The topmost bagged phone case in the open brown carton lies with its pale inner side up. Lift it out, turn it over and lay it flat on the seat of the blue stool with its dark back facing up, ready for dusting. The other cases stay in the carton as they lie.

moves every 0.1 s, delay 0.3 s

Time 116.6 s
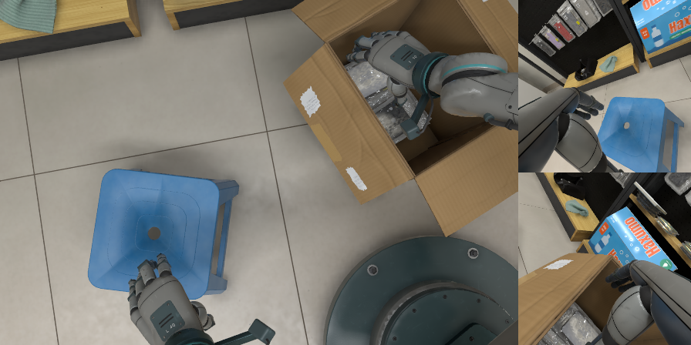C583 R549699314501600500434501576093t515490622i521603619m504605623r487605619l472601598e610592253 L470676227501600500566500425093t515510622i521397619m504395623r487394619l472398598e552584182

hold
Lt500502500i500498499m500499500
Lt500509498i500490495m500494497r500497499l500499500
Lt498518493i500480488m500485491r500491495l499494496
Lt500522487i500476483m500479486r500480487l499489492
Lt502518485i500484486m500481485r500481485l498484485
Lt500509491i500492491m500490491r500486488l498485485
Lt500503495i500500496m500494493r500495494
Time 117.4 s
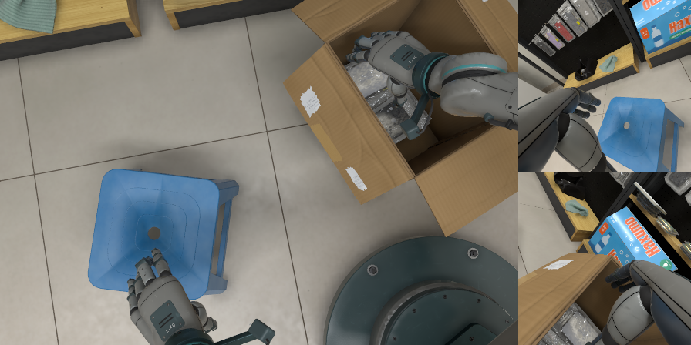C583 R549699314501600500434501575093t515490622i521603619m504605623r487605619l472601598e610592253 L470676227501600501566500425093t514523618i521381612m504385617r487388616l471395596e552584182

Lt499501498i500499498r500495495
Lt500500499i500502501m500500499r500499499
R503505502500501500500 Lt500492507i500513511m500512511r500511509l503510511
R507513506500503500500 Lt500489509i500514511m500511510r500511510
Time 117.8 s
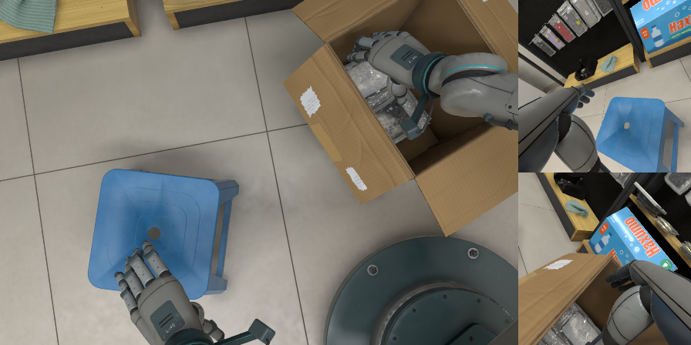C583 R549699314501600500434501575093t515490622i521603619m504605623r487605619l472601598e610592253 L470676227501600501566500425093t515537606i521370600m504369604r487371602l469379580e552584182

R513523511501505501500 Lt500489509i500513510m500512510r500511509l502509509
R519531515502508501500 Lt500492505i500506504m500506504r500504503
R522536516502509501500 Lt500496502m500505503r500504503
R522537517501509501500
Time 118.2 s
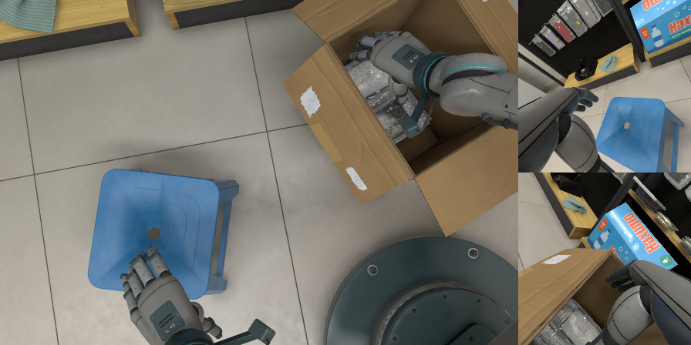C583 R551702316500600500437500577093t515490622i521603619m504605623r487605619l472601598e609593253 L470676227501600501566500425093t515529612i521382610m504379613r487379610l472387589e552584182

R521537517501508501500 Lt500498499
R519538516 Lt500498500
R515541513501502500500 Lt500497502i500503502m500501501
R510543510 Lt500499500i500501500m500500501
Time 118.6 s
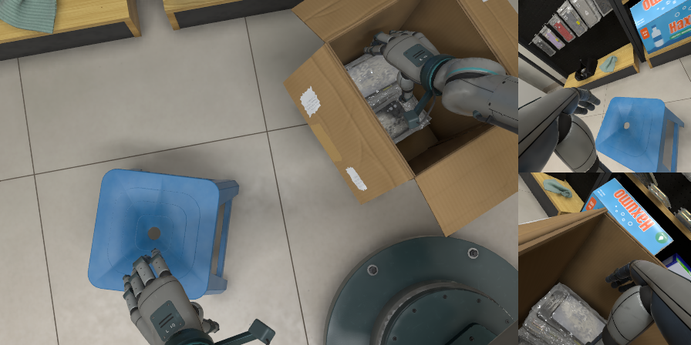C583 R560718323499600501447498585093t515490622i521603619m504605623r487605619l472602598e599600257 L470676227501600501566500425093t515522616i521386613m504385616r487384613l472389591e552584182

R505542506
R501536503 Li500499499
R500526502 Li500499500
R500519501
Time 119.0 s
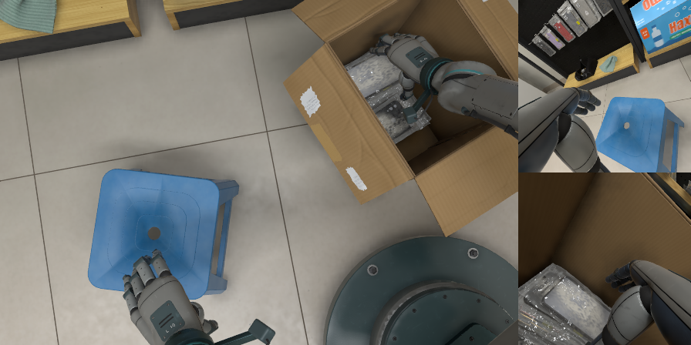C583 R566736328499600502450497586093t515490622i521603619m504605623r487605619l472602598e592612265 L470676227501600501566500425093t515520617i521388614m504385617r487384614l472389591e552584182

R499511500
hold
hold
R500501501
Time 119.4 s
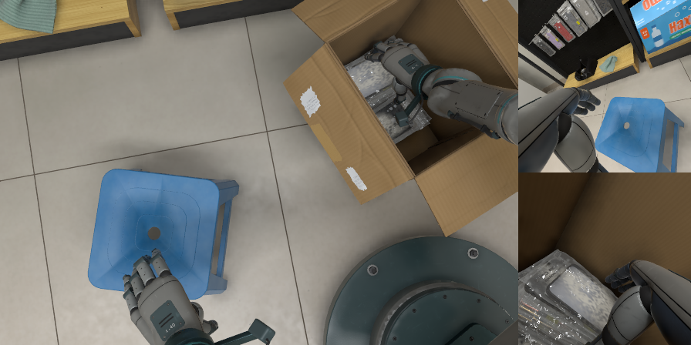C583 R566746329499600502450497586093t515490622i521603619m504605623r487605619l472602598e588623269 L470676227501600501566500425093t515520616i521387613m504385617r487384614l472389591e552584182

R498506504
R497511506
R497511505500500501500
R499510503
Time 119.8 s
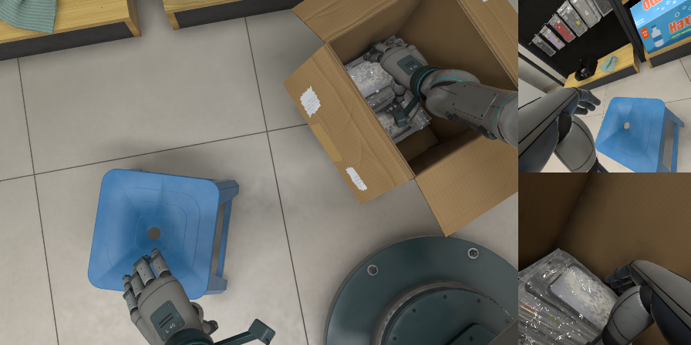C583 R566747329499600503450497586093t515490622i521603619m504605623r487605619l472602598e587624269 L470676227501600501566500425093t515520616i521386613m504385617r487384614l472389591e552584182

R499508502
R500507500
R500507499
R501507499
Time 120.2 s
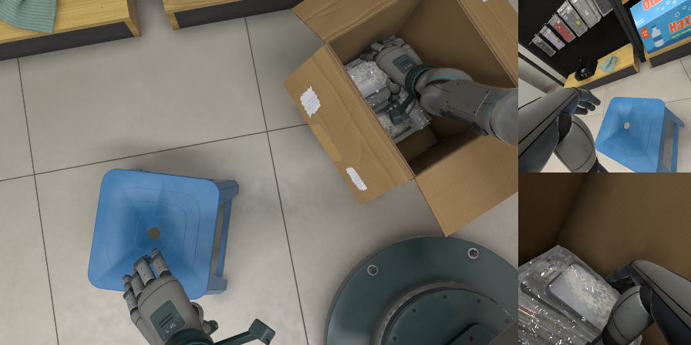C583 R565752331498600503450497586093t515490622i521603619m504606623r487605619l472602598e587629271 L470676227501600501566500425093t515520616i521386613m504385617r487384614l472389591e552584182

R500504500
R500501500
hold
hold
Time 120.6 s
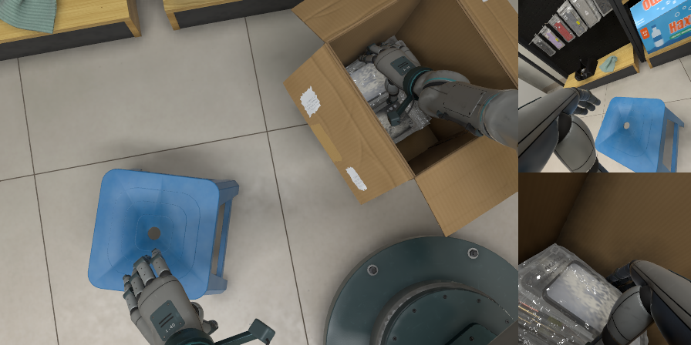C583 R565754331498600503450496586093t515490622i521604619m504606623r487605619l472602598e587631272 L470676227501600501566500425093t515520616i521386613m504385617r487384614l472389591e552584182

Rt500512500i500489503r500488500l500492504
hold
Rt500511500i500490503r500492500l501492504
Rt499501501i500499500m500498500r500499500l500501500
Rt499505502i500497501m500496501
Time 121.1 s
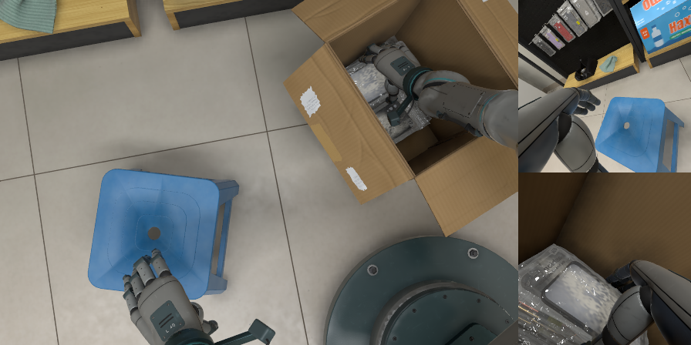C583 R565754331498600503450496586092t515495622i521600620m504606623r487600620l472597601e586632272 L470676227501600501566500425093t515520616i521386613m504385617r487384614l472389591e552584182

Rt499511502i500495501m500495501r500498501
R500498500m500497500 L498500503501500499500
R501494499i500494502m500497500 L496499508504500496500
R502486498m500498500 L494498514507500492500
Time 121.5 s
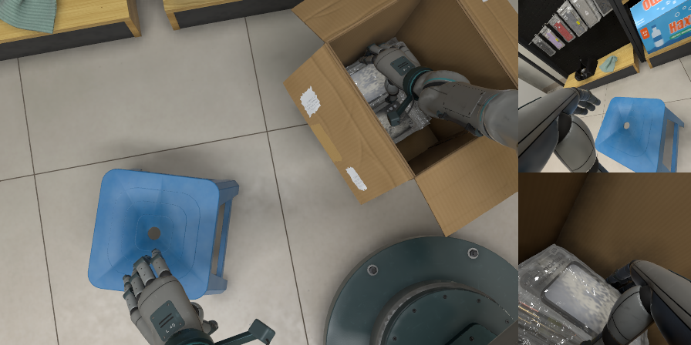C583 R565754331498600503450496586092t515495623i521600620m504604623r487599619l472596602e586632272 L470676227501600501566500425093t515520616i521386613m504385617r487384614l472389591e552584182

R502477497 L492497520509500489500
R503467495e507470490 L491497522511500487500
R505456492e513460486 L492496522512500487500
R506448492499499501500e525454488 L494495520512500487500
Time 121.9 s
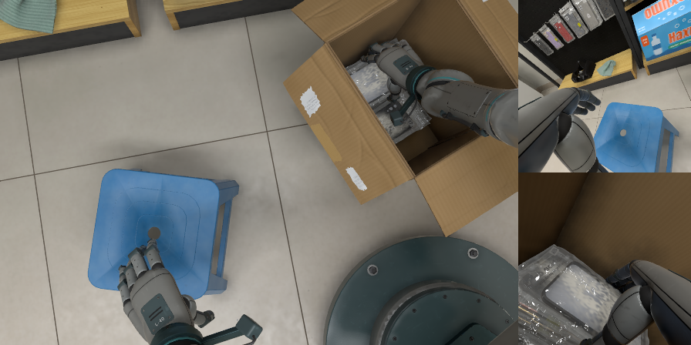C583 R565750331498600503450496586089t515497623i521600620m504601623r487600619l471596601e587629271 L468675232509599508566500424093t515520616i521387613m504385617r487384614l472389591e547584181

R506446494497499503500e541454494 L496494520512500487500
R505447497494499507500e563458504 L498494520512499487500
R504448499490499512500 L500493519512499487500
R503450500489498515500 L501492518512500487500
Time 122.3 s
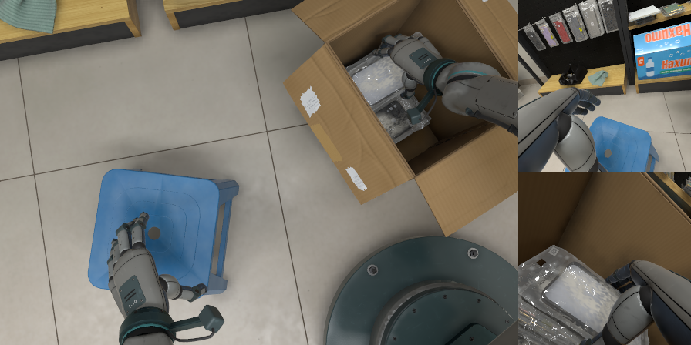C583 R567731328497600502449496586089t515497623i521600620m504601623r487600619l471596601e593613266 L466673242529593524565499424093t515520616i521387613m504385617r487384614l472389591e533586178

R501451501489498516500 L502493517512500487500
R499455500489498515500 L503493517512499487500e480508492
R496458499488498515500 L505493516512500487500
R492461497488499516500 L507492515512500487500
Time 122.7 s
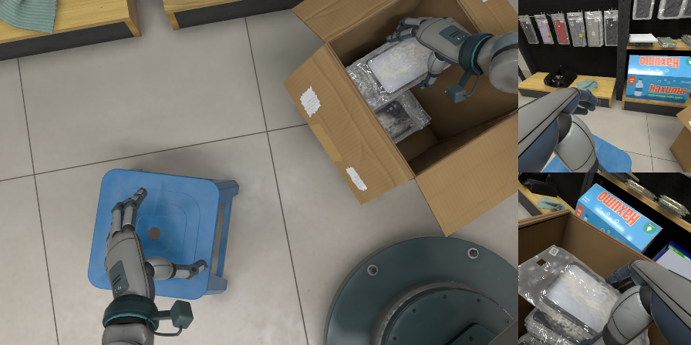C583 R568709326479597489448498585089t515497623i521600620m504601623r487600619l471596601e627599270 L467669251546580539565500424093t515520616i521387613m504385617r487384614l472389591e522589173

R489464494489499516500 L508493515511500487500
R486466492489498516500 L509492515512499487500
R483470491489498515500 L510492514512499487500
R479472488488498515500 L512493513512500486500e484511492
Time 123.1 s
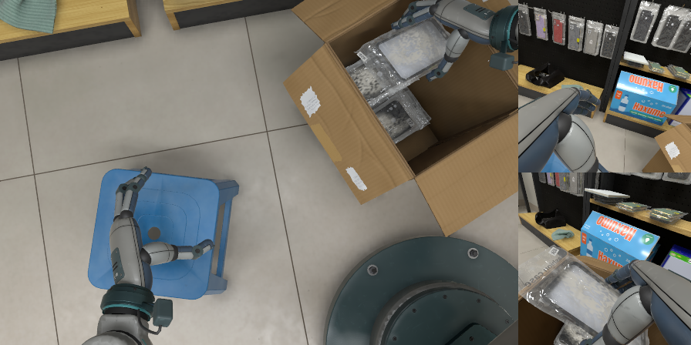C583 R564691324458587473446501584089t515497623i521600620m504601623r487600619l471596601e660610274 L470665258560561552565500424093t515520616i521387613m504385617r487384614l472389591e513593169

R477477487489498515500 L513493513511500487500
R474480485489499516500 L514493514512500487500
R471483484489499516500t500509500r501496501 L515493514512500486500
R469485482489498516500 L517493514512500486500
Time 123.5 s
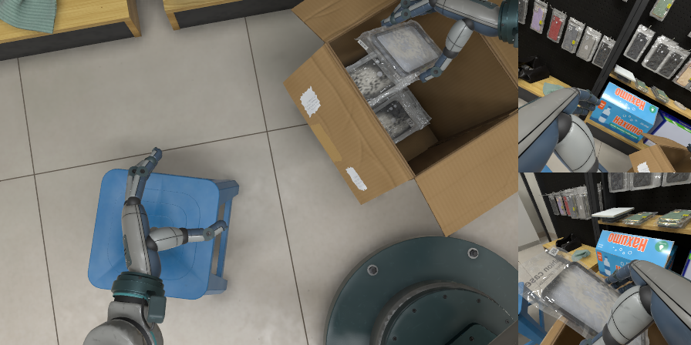C583 R555677319442570458444502582089t515497623i521600620m504601623r487600619l471596601e670621276 L475661265570539560565500424093t515520616i521387613m504385617r487384614l472389591e506597165

R469488482489498515500 L520492514511500487500
R466491480489499515500 L524491517510499489500e492510501
R464494479489499516500 L529490521506499493500
R463497478489499516500 L535489525503500496500
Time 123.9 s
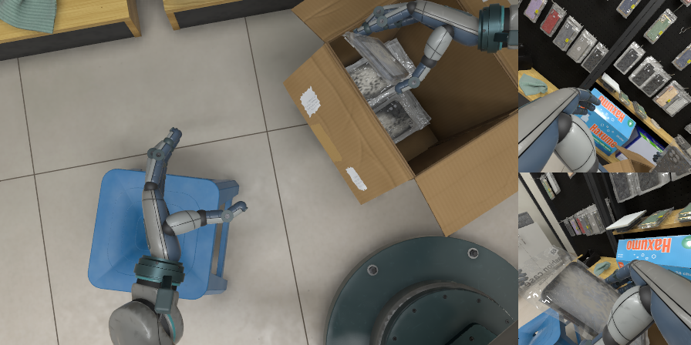C583 R542669311429547447441502581088t515497622i521599620m504601623r488600620l471596601e669630281 L482656271575513565565500424093t515520616i521387613m504385617r487384614l472389591e499603162

R462499478489499515500 L537490527
R463500478489499514500e474543512 L536493527e509494519
R467501481491499512500e475542508 L532497525e509494521
R475501485494499509500i499496501e480538503 L527498521
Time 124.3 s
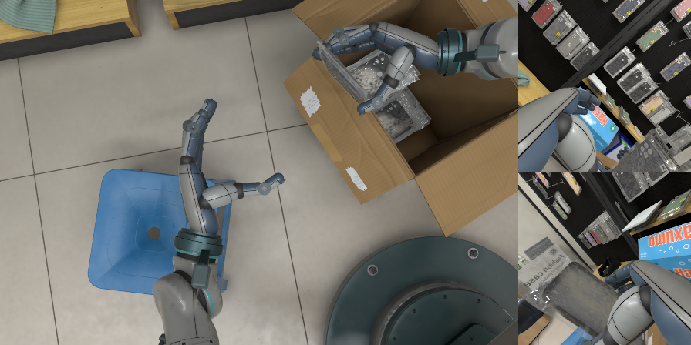C583 R526665302422521441439501579088t515497622i521599620m504601623r488600620l471596601e662643288 L495651281575500566566500425093t515520616i521387613m504385617r487384614l472389591e498605164

R483502490496500506500 L520499517
R491501494497500503500 L515500513
R496500497 L509500508
L505499504
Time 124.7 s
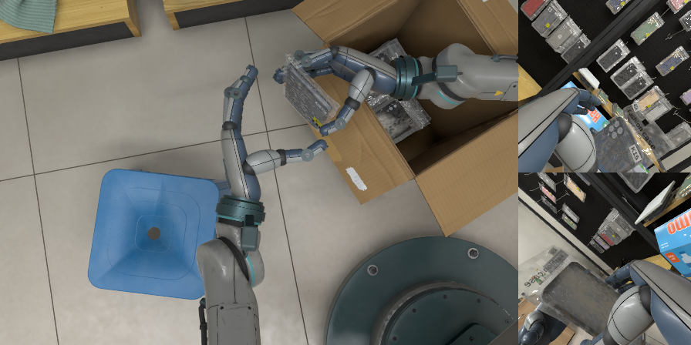C583 R514665295422502438438500578088t515497622i521599620m504601623r488600620l471596601e651660291 L509649291575500566566500425093t515520616i521387613m504385617r487384614l472389591e501603172

hold
hold
L500500500
hold
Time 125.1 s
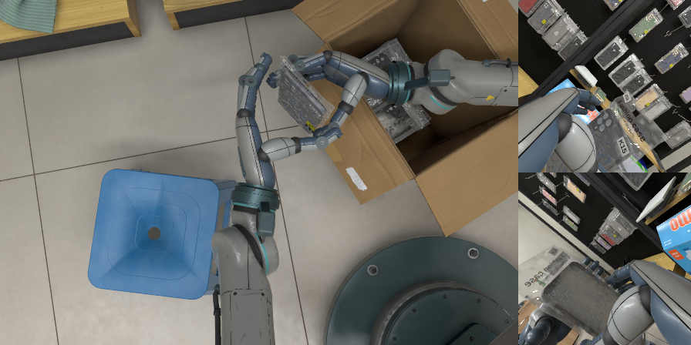C583 R512665294422500438438501578088t515497622i521599620m504601623r488599620l471596601e649664291 L512649294575500566566500425093t515520616i521387613m504385617r487384614l472389591e502603176

L501500500500499499500t500494504i500511506m500512505r500511506l500510507
L501500499501498498500t500489506i500512507m500513506r500513506l500511508
L501500499501497497500i500512506m500512504r500513504l500510507
Li500511503m500510501r500511501l500508505
L500500500500499499500t500497501i500509503m500512500r500513500l500506503
Rt501510502i500496501r500497501 Lt500495500i500496499m500510500r500501500l500508504
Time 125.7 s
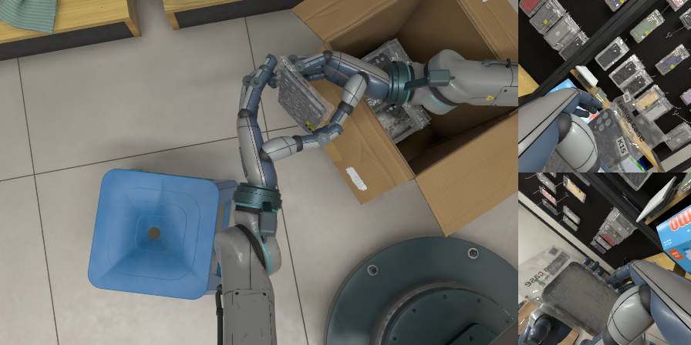C583 R512665294422500438438501578088t515497622i521599620m504601623r488599620l471596601e649664291 L512649294574499567567499426093t515515619i521395618m504394622r487393618l472397597e502603176

Lt501501499m500499500r500501500l500501500
Rt502511502i500497501 L501500500t501495501i500497499m500498500
Lt500492502i500503501m500502501r500503501
Rr500498500 Lt500490502m500505501r500504501
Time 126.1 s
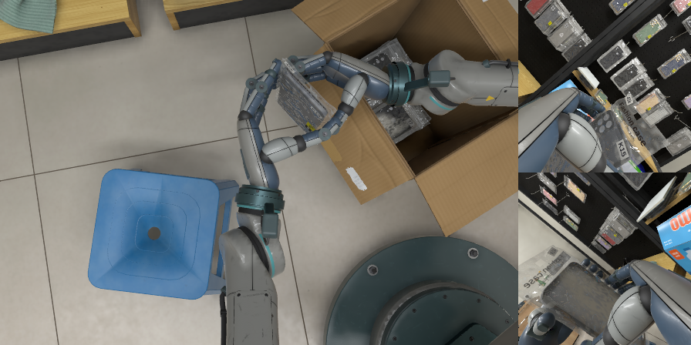C583 R512665294422500438438501578089t514496622i521599621m504600623r488599620l471596601e649664291 L512649294573497569569498427091t514509622i521402621m504405623r487403619l472406602e502603175

Lt500491501i500504501m500508500l500501500
Lt500490502i500505502m500509500l500502501
Rr500497501 Ll500502501
Lt500489502
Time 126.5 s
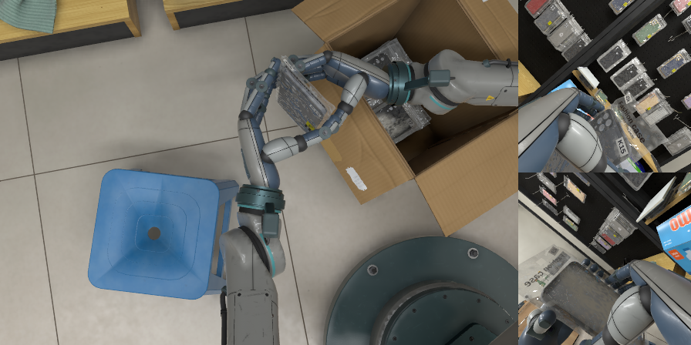C583 R512665294422500438438501578089t515496622i521599620m504600623r488600620l471596601e649664291 L512649294573497568568498427090t515506623i521400620m504402623r487401619l472405602e502603175

hold
Lm500507500
hold
Rt500506501i500498501r500499500
Rt500501500i500499500r500499500
Rt500498500i500502499m500502500r500501500l500502499
Rt500497500i500504499m500503500r500504500l500503498
Rm500503500
hold
R502500502 L498500498
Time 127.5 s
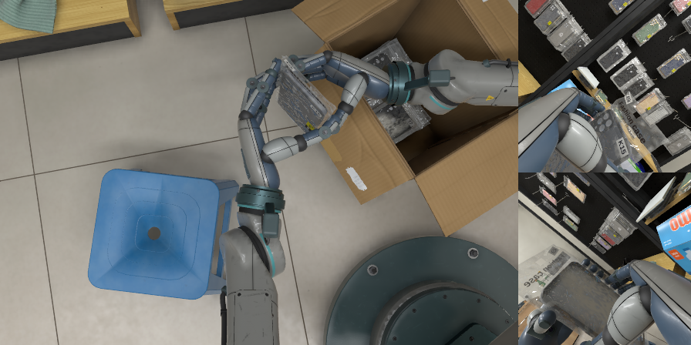C583 R512665294422500438438501578091t515494622i521600620m504601623r488600620l471597601e649664291 L512649294573497568568498427089t515506623i521401621m504403623r487402619l472407603e502603175

R506500505 L493501493
R512500510t500501501 L484503485498501503500
R518500514l500501500 L474506477495503510500
R520500516t500499500m500501500r500501500l500502499 L468510472492504515500t498489501e507490484
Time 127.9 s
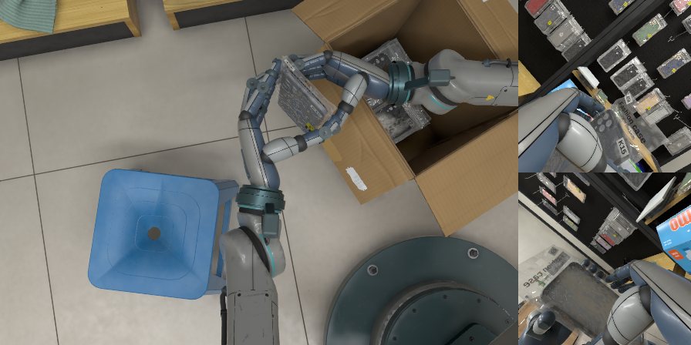C583 R512665294422500438438501578093t515491622i521603619m504604623r487603620l471599600e650664291 L512649294573497568568498427089t516506623i521402621m504403623r487402619l472407603e502603175

R518500515r500502500 L467513473490505516500e510490490
R514500511 L470515476490505516500e509492497
R510499508 L472517477491505517500e508493501
R505500504 L475518480491505517500e507494505
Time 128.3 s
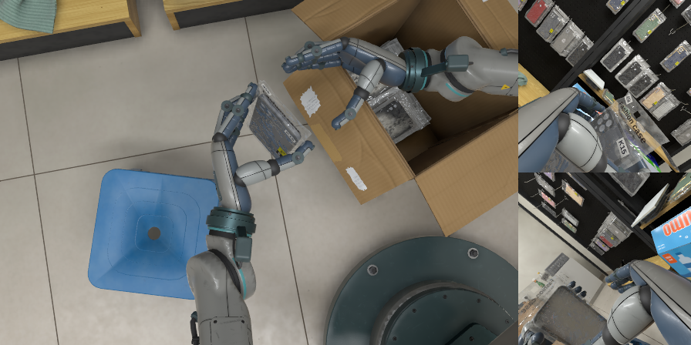C583 R519665300422500438438501578093t515492623i521603619m504604623r487604620l471600599e655662290 L502653285575511566566502425089t516507623i521402621m504404623r487402619l472407603e502601169

Rt500499500 L476520481490505517500e507495508
L478521482490505517500i500502501e507497510
L480521484491505516500e506498511
L480522485491505516500e505499512
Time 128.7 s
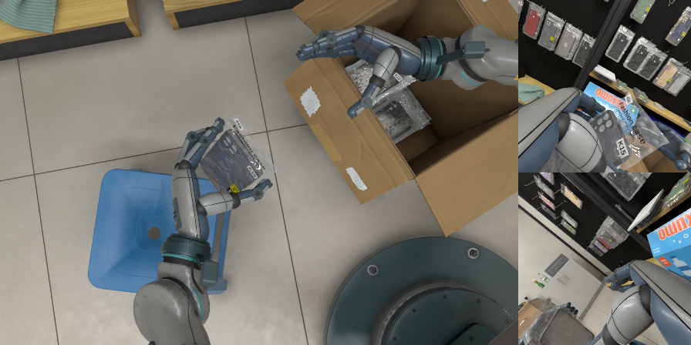C583 R524665303422500438438501578093t515491622i521603619m504604623r487606620l471601599e658660289 L490661275573538557559506420089t515507622i521402621m504404623r487402619l472407603e506598168

L481523485491505516500e505500513
L482523485491505516500
L482525486490505517500
L483527487490505517500
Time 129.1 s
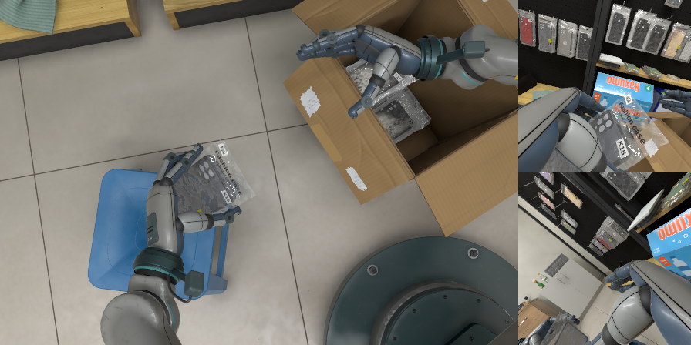C583 R524665303422500438438501578093t515490622i521603619m504604623r487606620l471601599e658660289 L480672267564562545552508415089t515507622i521402621m504404623r487402619l472407603e508597173

L484529487490505517500
L484529488491505517500
L485531489491505517500e503505518
L487534489491505516500e503507519
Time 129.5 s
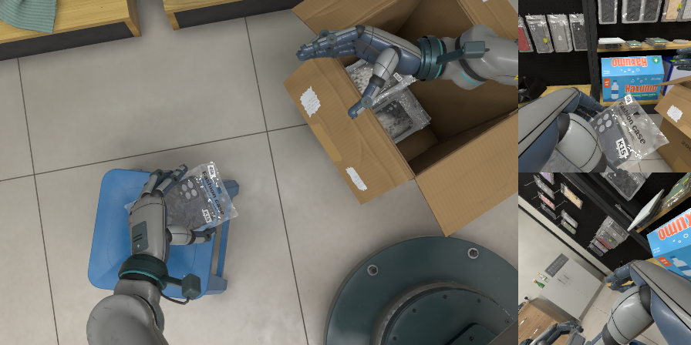C583 R524665303422500438438501578093t515490622i521603619m504604623r487606620l471601599e658660289 L472683260549581531543508410089t515507622i521402621m504404623r487402619l472407603e510598179

L488537489490505517500
L488541490491504516500
L490544492491504515500
L493545494493503512500
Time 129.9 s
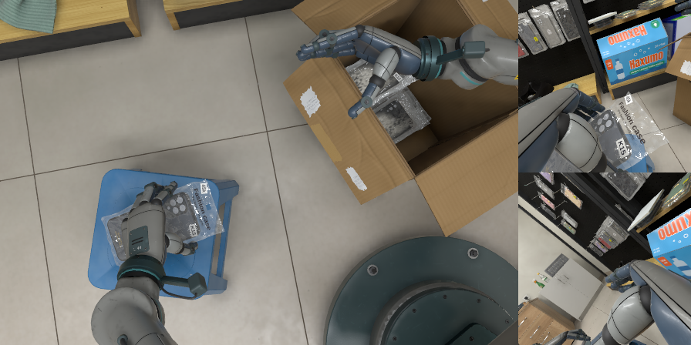C583 R524665303422500438438501578093t515490622i521603619m504604623r487606620l471601599e658660289 L465697255529594516534505406089t515507622i521402621m504404623r487402619l472407603e510601186

L496537497497502507500t500488502e487518507
L498529498
L500522499
L500514500
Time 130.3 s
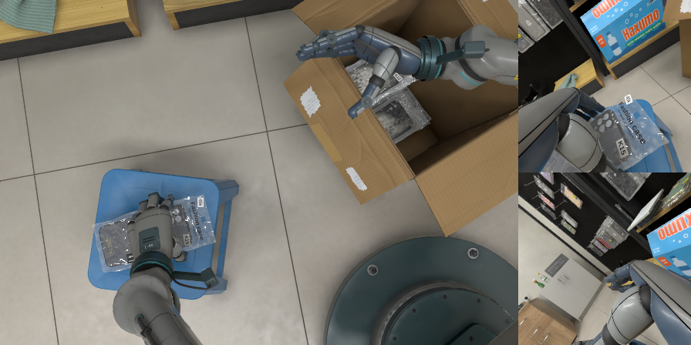C583 R524665303422500438438501578093t515490622i521603619m504604623r487606620l471601599e658660289 L460716251509600503528500404089t515507622i521402621m504404623r487402619l472407603e507607191

L500508500
L500505500
hold
L501503500
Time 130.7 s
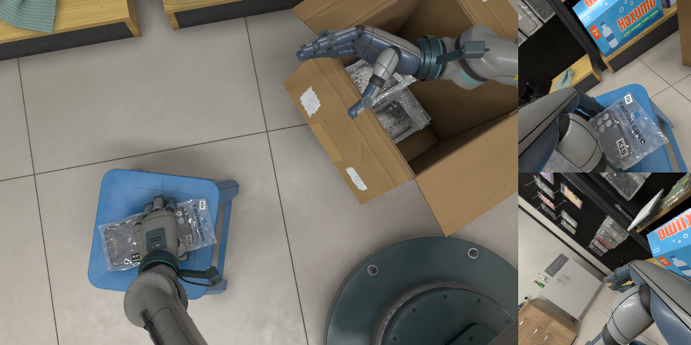C583 R524665303422500438438501578093t515490622i521603619m504604623r487606620l471601599e658660289 L459726250507600502528500404089t515507622i521402621m504404623r487402619l472407603e502613192

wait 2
Lt499493501i500501500m500503500r500501500
Lt500499500i500501500m500501500r500501500
Lt500502500i500498499m500498500r500498500l500498499
Lt500504499i500496499m500496500r500496500l500497498
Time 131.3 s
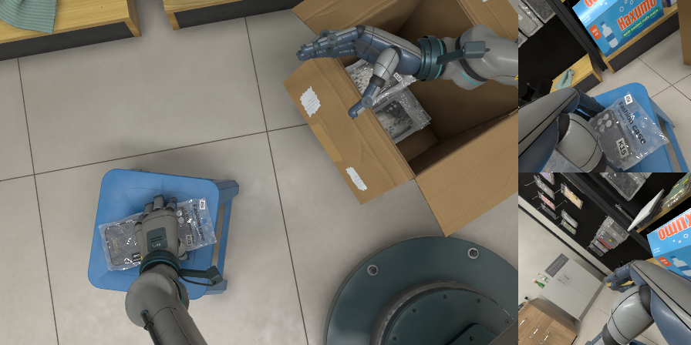C583 R524665303422500438438501578093t515490622i521603619m504604623r487606620l471601599e658660289 L459727250506600503528501404089t515507622i521402621m504404623r487402619l472407603e502614191

L500503500499500499500t500507497i500491496m500485498r500487497l500491495
Lt500512493i500489495m500481496r500486496l500489494
L501502499t499508496i500490495m500480494l500490494
Lt500502498i500493496m501487494l500493495
